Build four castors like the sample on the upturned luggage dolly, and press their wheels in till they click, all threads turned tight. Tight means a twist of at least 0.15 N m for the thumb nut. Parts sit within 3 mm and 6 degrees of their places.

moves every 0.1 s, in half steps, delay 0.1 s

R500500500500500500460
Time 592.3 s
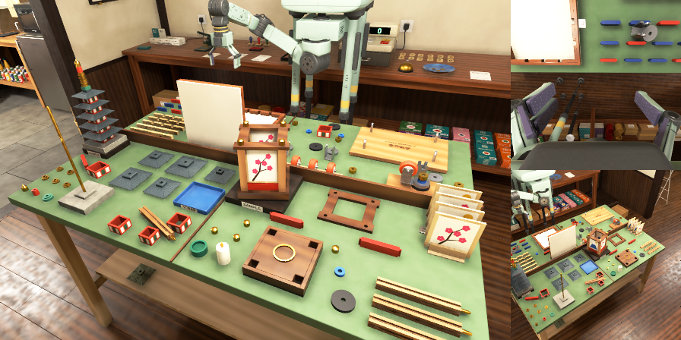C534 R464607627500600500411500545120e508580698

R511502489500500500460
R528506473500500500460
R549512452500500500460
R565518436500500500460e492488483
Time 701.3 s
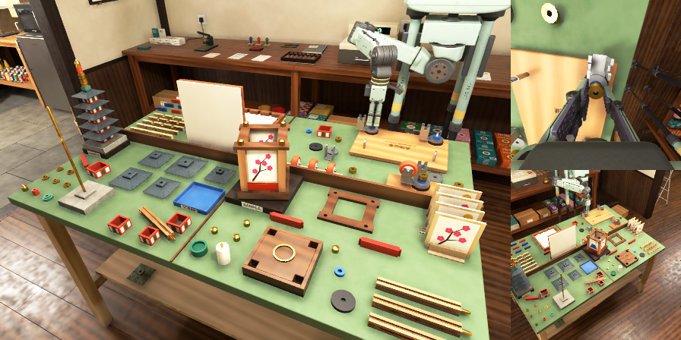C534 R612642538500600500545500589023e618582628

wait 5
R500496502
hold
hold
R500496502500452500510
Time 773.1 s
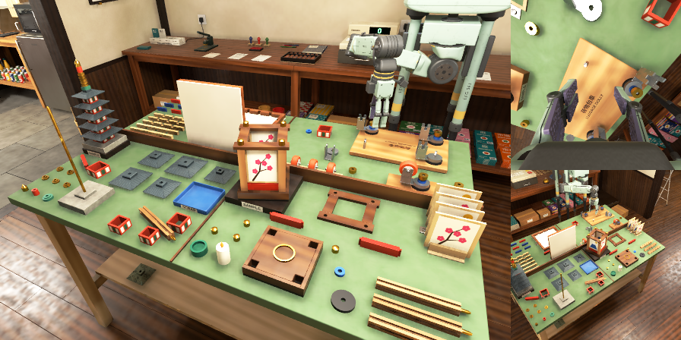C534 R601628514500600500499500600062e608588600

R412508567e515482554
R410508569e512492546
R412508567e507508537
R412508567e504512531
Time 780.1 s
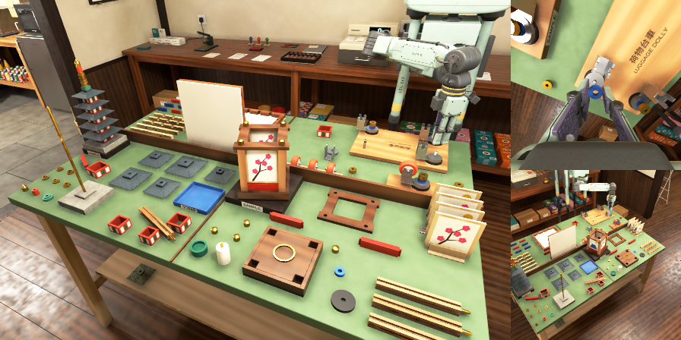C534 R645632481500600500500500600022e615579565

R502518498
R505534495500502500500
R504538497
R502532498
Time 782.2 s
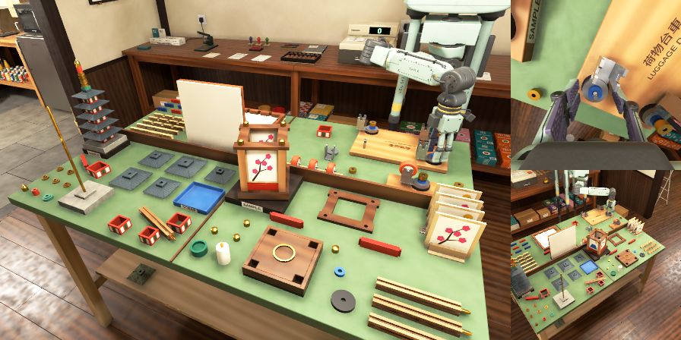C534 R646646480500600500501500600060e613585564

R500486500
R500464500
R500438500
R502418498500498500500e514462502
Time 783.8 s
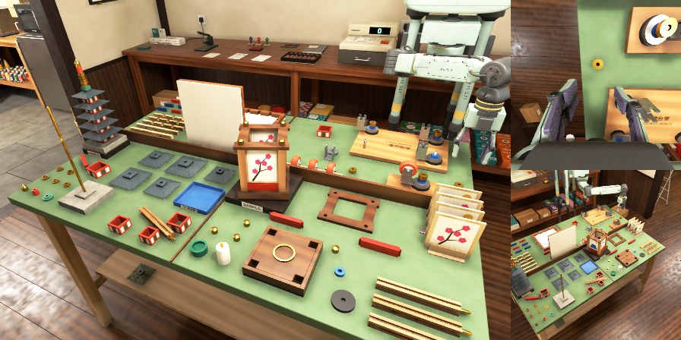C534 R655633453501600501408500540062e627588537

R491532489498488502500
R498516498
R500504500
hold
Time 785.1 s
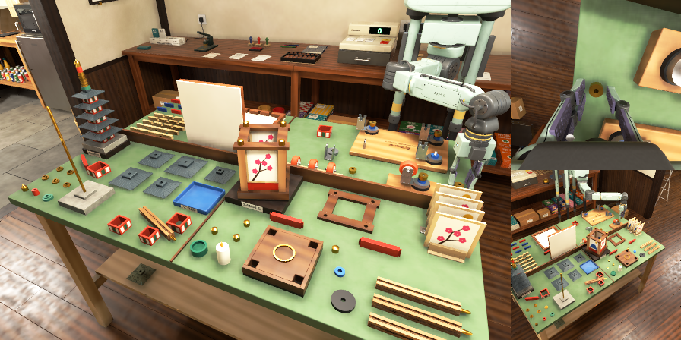C534 R652652448500600500404500527036e626598534

hold
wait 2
R500500500500500500481
hold
hold
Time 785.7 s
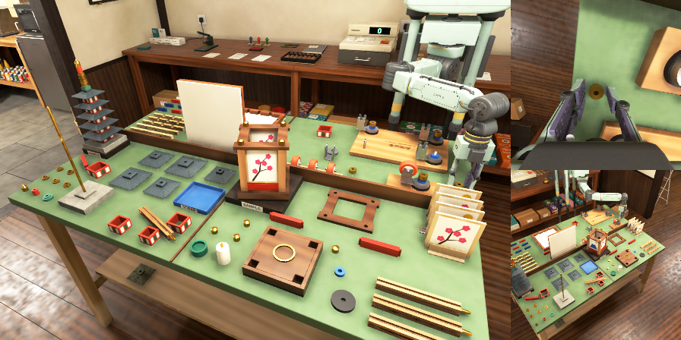C534 R652654448500600500404500527036e626599535

hold
hold
hold
hold
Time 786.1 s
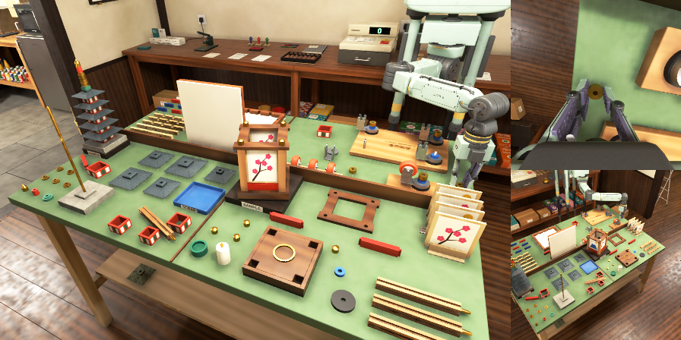C534 R652654448500600500404500527024e626599535

R500500500500500500490
R500490500
R500470500
R500442500
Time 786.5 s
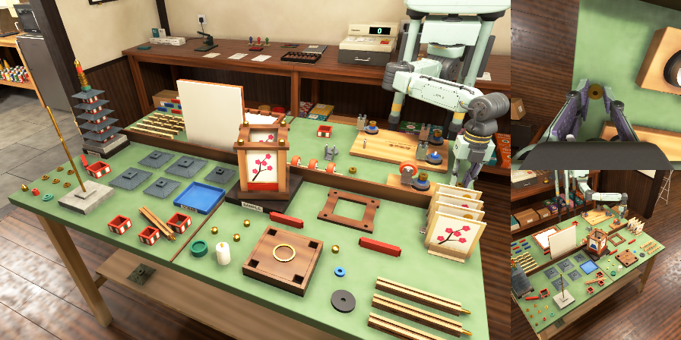C534 R652653448500600500404500527023e626599535

R500416500
R499408504502494500500e514452500
R500416512502480500500
R499442524500462500500
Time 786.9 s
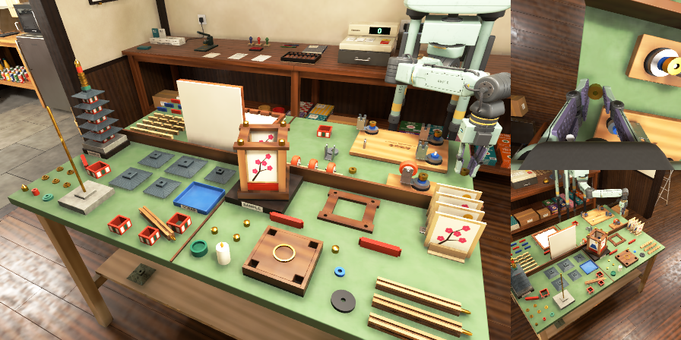C534 R652638448500600500403500526023e628592534

R496470534500444500500
R494488542500434500500e476498531
R496494546502428500500e473502537
R496492546502426500500e475502535
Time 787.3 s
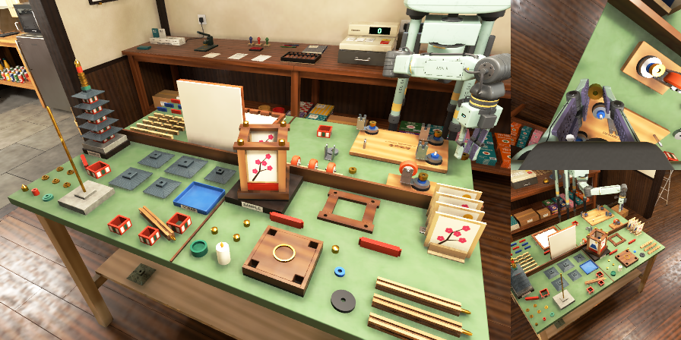C534 R651630455500600500401500490023e625589539

R496494546502426500500e475508535
R496492546500426500500e479490538
R496492546500426500500e480480544
R496492546502426500500e483486540
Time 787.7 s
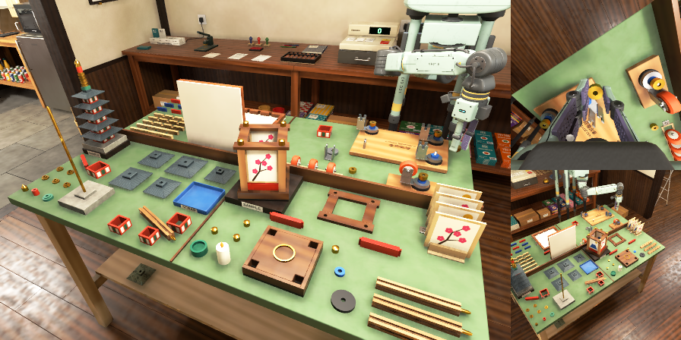C534 R650628464500600500420500440023e620589547

R496494546502426498500e481504534
R494494544500428498500e481502538
R495496540500438500500e487486537
R498506530502452500500e490490529
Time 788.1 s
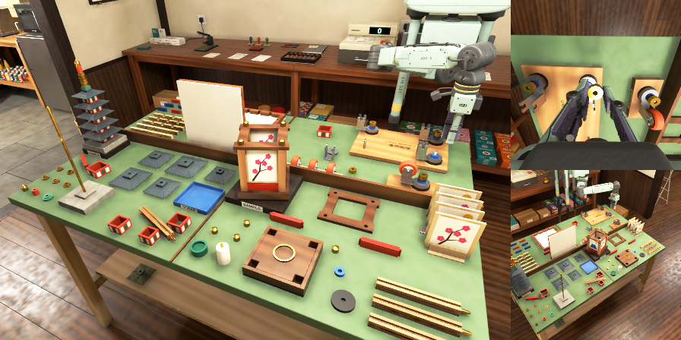C534 R649627474500600500461500408023e616587555

R500520518502470500500e492506515
R499522508500486500500e493514507
R500512502e498506502
R500502500
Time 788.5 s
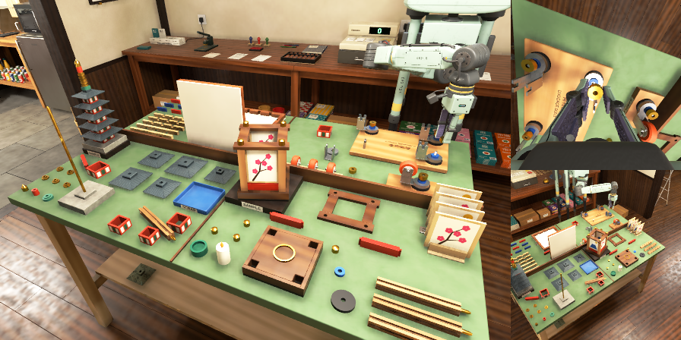C534 R649629478500600500484500401023e614587559

hold
hold
hold
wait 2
R493514505
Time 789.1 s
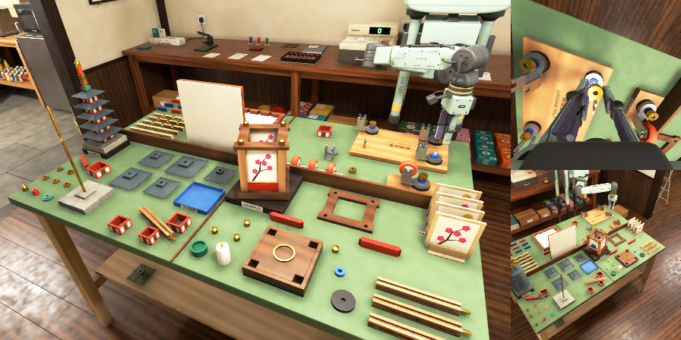C534 R649630478500600500485500401023e614587560

R487528510
R487534510
R493530505
R500526502
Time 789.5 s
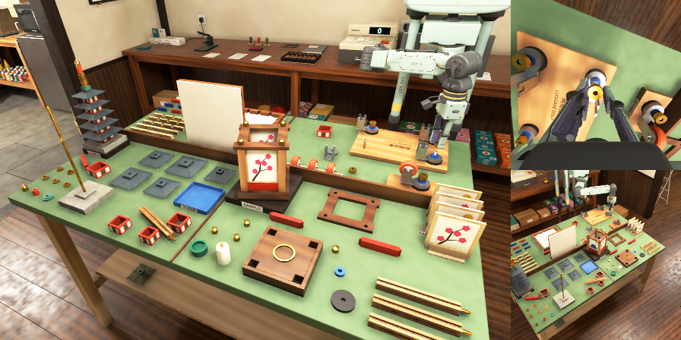C534 R647636480500600500485500401023e612590562

R500522500
R500518500
R500518500e497504504
hold
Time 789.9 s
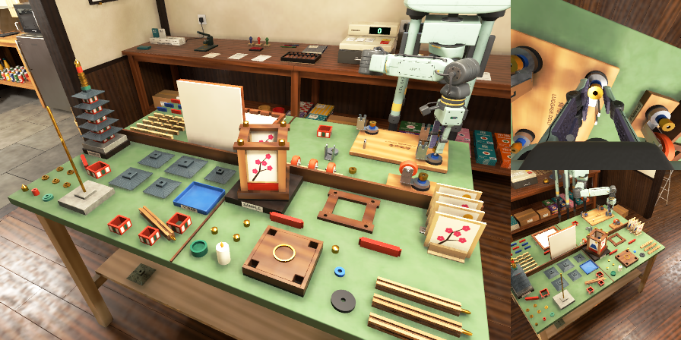C534 R647640480500600500485500401023e612593562

R500504500
hold
hold
R500502500500550498500
R500502500500600498500e503480504
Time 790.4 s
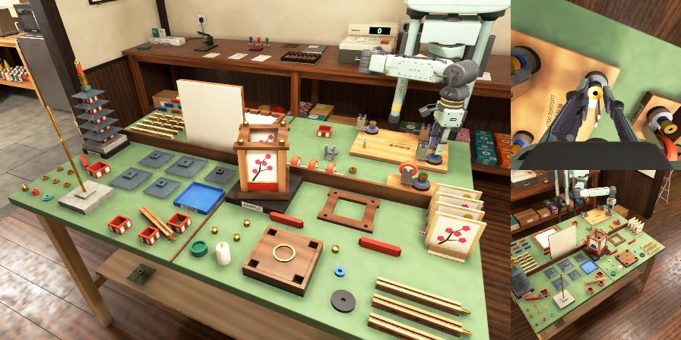C534 R647641480500600500482500402023e611593562

R500502500500624500500
R500502500500624500500e507466507
R500502500500624500500
R500500500500626500500e507468507
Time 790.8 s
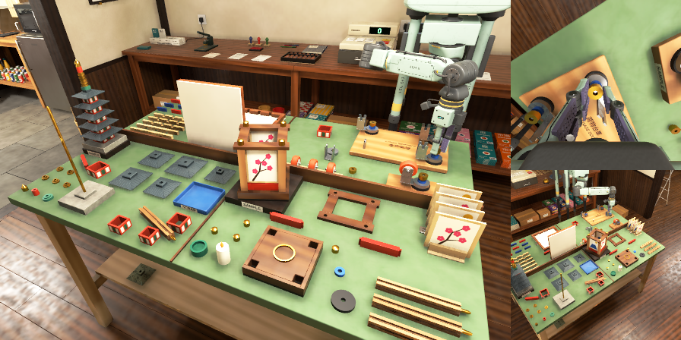C534 R646641480500600500413500450023e612588563

R500500502500626500500
R502500502500624500500
R502500502500628500500e502496500
R502500500500624500500
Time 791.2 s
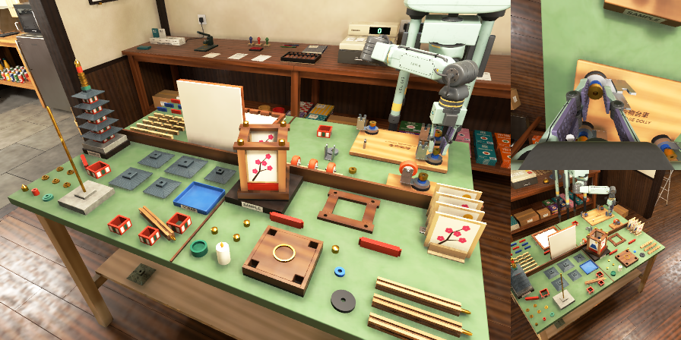C534 R646641480500600500407500538023e614583565

R502500500500624498500e498506500
R502500500500626498500
R502500500500626500500e500500500
R502500500500624500500e498506500
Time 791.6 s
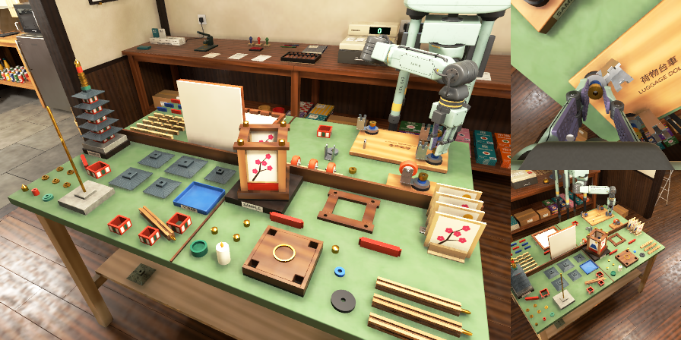C534 R646641480500600500471500596023e614582565

R502500500500626500500
R502500500500620500500e508478503
R502500500500576500500
R502500500500528500500
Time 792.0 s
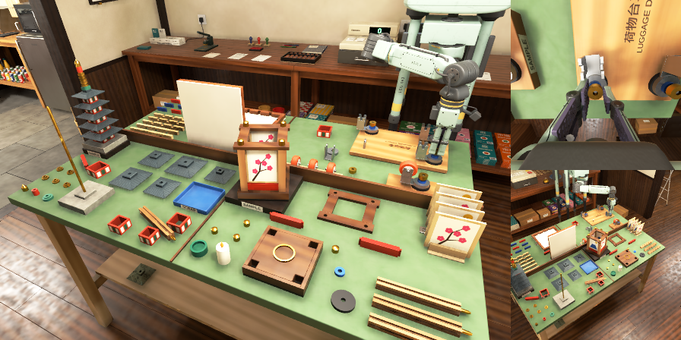C534 R647641480499600500546500589023e614581565

hold
hold
R502500500500450500510
R500500500500400500506e490528497
